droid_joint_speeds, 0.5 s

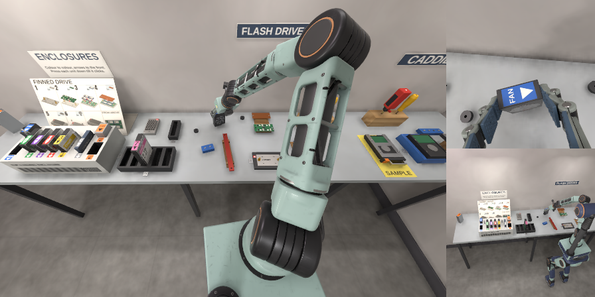R joints 30 46 39 104 -83 14 -125, 678 37 107, 56 14 -82, 25 -97 0, 65. Torso joints 360. Base. Head -9 53. Camera -5 124 688, 60 -9 -80, -15 -99 0

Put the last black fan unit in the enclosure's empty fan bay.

[-0.17, -0.58, -0.20, 0.36, 0.04, 0.26, 0.92, 0.60, 0.000, 0.000, 0.000, 0.000, 0.00, 0.00]
